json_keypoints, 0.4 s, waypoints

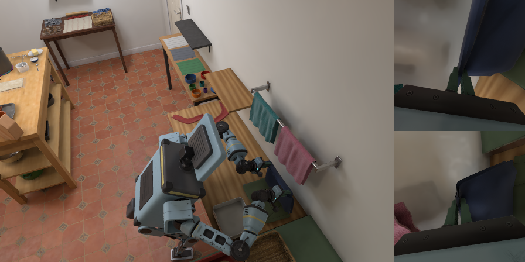R 709 -162 987, 91 18 -37, -36 -8 -93, 7. L 665 53 983, 90 21 -37, -36 -8 -93, 8. Base. Camera 144 -843 2349, 5 68 -73, 99 -13 -4
{"right": {"points": [599.3, -183.3, 1030.7, 713.7, -160.8, 999.5, 704.0, -162.9, 974.2]}, "left": {"points": [556.7, 27.6, 1028.0, 660.2, 51.4, 970.5, 670.3, 53.7, 996.4]}, "base": [0.0, 0.0, 0.000]}

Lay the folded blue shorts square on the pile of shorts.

{"right": {"points": [615.6, -179.7, 1016.7, 728.8, -157.9, 981.7, 721.5, -159.5, 963.1]}, "left": {"points": [573.8, 32.4, 1013.8, 677.8, 56.2, 957.4, 686.8, 58.2, 980.3]}, "base": [0.0, 0.2, 0.000]}
